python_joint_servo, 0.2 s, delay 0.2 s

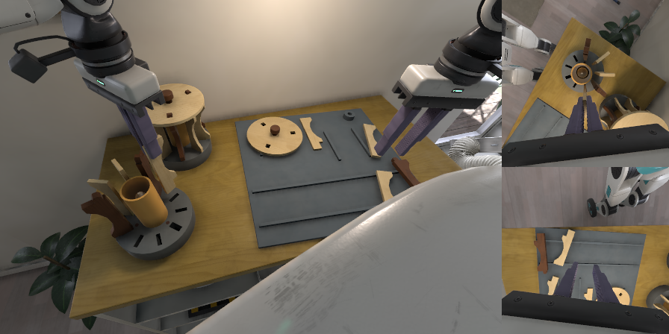R joints 91 112 -78 125 100 -95 -138, 263 -467 194, 7 7 -99, 46 88 10, 37. L joints 107 -1 -101 63 110 -88 -5, 502 -43 215, 0 0 -100, 92 39 0, 7. Torso joints 379. Base. Head -32 50. Camera 135 -41 533, 54 -34 -77, -53 -85 0
right.servo_j([1.585, 1.952, -1.369, 2.183, 1.742, -1.661, -2.407])
right.gripper.move(0.037)
left.servo_j([1.867, -0.024, -1.767, 1.108, 1.922, -1.529, -0.080])
left.gripper.move(0.007)
torso.move(0.379)
base.move(0.000, 0.000, 0.000)
head.move(-0.562, 0.874)

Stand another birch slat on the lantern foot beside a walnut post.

right.servo_j([1.530, 1.998, -1.387, 2.072, 1.655, -1.683, -2.373])
left.servo_j([1.866, -0.023, -1.766, 1.113, 1.922, -1.528, -0.076])
left.gripper.move(0.000)
